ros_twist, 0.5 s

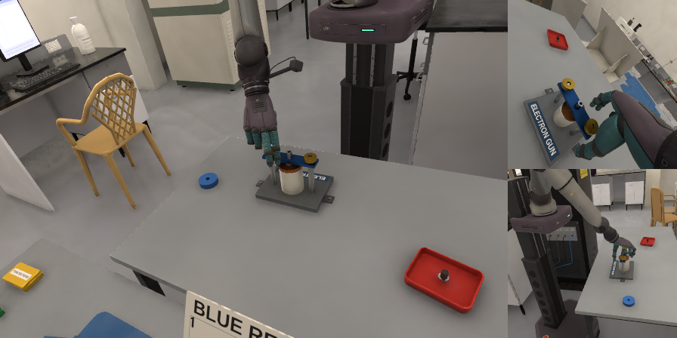R 504 -4 125, 0 0 -100, 77 64 -1, 80, tips 16 -1 125, 24 94 126, 6 94 125, -10 40 66, -21 39 59. Base. Camera 1027 425 578, -58 -56 -60, -60 79 -15

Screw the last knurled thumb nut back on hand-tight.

twist: {linear: {x: 0.001, y: -0.004, z: 0.003}, angular: {x: 0.01, y: -0.01, z: 0.05}}
gripper: {position: 0.080}
thumb: {thumb_x: 0.000, thumb_y: 0.000, thumb_z: 0.000}
index: {index_x: 0.000, index_y: 0.000, index_z: 0.000}
middle: {middle_x: 0.000, middle_y: 0.000, middle_z: 0.000}
ring: {ring_x: 0.000, ring_y: 0.000, ring_z: 0.000}
little: {little_x: 0.000, little_y: 0.000, little_z: 0.000}
cmd_vel: {linear: {x: 0.000, y: -0.001}, angular: {z: -0.002}}
